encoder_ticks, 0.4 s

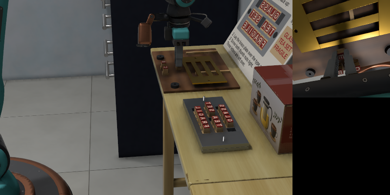R joints -31 8 109 0 63 -157, 608 331 39, 0 0 -100, 14 -99 0, 14. Camera 613 -1014 606, -7 88 -46, 100 7 -2
1693,2139,3287,2046,2767,263,14

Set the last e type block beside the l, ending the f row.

1724,2109,3260,2047,2821,339,0
